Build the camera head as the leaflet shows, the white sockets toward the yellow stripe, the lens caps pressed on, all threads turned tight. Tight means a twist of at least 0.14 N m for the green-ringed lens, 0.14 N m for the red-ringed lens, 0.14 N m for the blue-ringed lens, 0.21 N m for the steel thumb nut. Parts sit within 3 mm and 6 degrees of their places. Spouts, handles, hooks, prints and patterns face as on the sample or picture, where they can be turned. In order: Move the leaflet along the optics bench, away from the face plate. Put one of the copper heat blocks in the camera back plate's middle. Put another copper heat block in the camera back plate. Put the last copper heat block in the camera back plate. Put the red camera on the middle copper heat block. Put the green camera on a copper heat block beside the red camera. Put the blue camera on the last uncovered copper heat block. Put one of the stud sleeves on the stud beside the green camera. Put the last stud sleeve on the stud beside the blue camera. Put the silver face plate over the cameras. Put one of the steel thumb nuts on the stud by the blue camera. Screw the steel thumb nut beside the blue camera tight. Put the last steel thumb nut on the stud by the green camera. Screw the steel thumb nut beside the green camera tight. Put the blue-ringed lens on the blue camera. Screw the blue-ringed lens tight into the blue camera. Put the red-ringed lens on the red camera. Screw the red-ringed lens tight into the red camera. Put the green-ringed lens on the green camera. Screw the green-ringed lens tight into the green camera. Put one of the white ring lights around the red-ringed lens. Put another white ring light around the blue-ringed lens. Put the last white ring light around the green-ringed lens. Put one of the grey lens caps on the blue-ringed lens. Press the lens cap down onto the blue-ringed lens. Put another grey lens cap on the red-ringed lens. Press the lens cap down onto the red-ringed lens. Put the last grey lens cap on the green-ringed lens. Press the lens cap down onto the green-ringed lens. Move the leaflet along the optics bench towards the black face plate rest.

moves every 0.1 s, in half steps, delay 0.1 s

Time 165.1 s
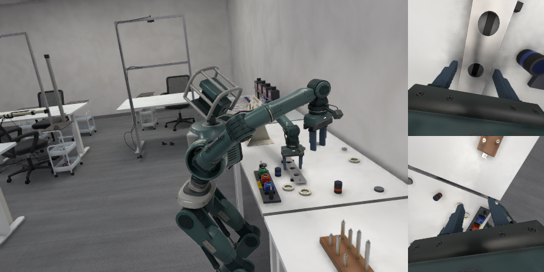C519 R592615495500600500422500437049e521583482 L600689607500600500400500501073e585620679

L500500500500500500460
L500500500500500500460
L500500500500500500460
L500500500500500500490
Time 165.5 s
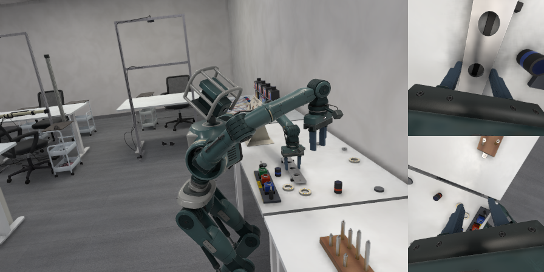C519 R592615495500600500422500437049e521583482 L600689607500600500400500501056e585620680

L500500500500500500490
L500500500500500500490
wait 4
L498470498
L493442493
L474426478
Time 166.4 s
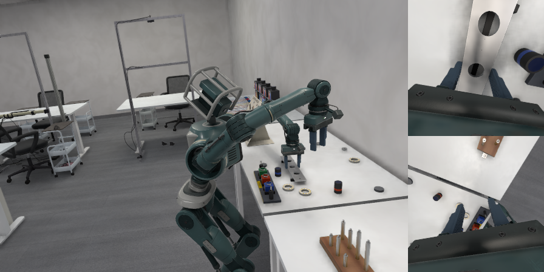C519 R592615495500600500422500437049e521583482 L599683607500600500400500501055e584617680

L453424461e505456471
L436436448e511454456
L427454439e515462445
L423468438e516466437
